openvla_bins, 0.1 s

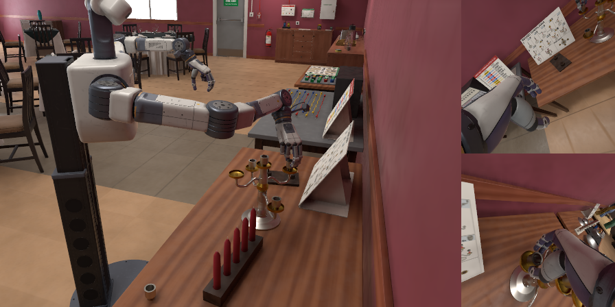R 219 26 1269, -2 92 40, 29 39 -88, 36, tips 15 21 124, 24 72 125, 6 72 125, -10 41 62, -22 40 57. L -140 -319 1715, -2 92 40, -97 -11 21, 55, tips 15 -12 125, 24 -82 125, 6 -82 126, -10 -40 66, -21 -39 59. Base. Camera 769, 2 -92 -40

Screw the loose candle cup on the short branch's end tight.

128 128 128 128 92 112 96 128 128 128 128 128 128 128 128 128 128 128 129 128 128 128 128 128 128 128 128 128 147 128 128 128 128 128 128 128 128 128 128 128 128 128 128 128 128 128 128
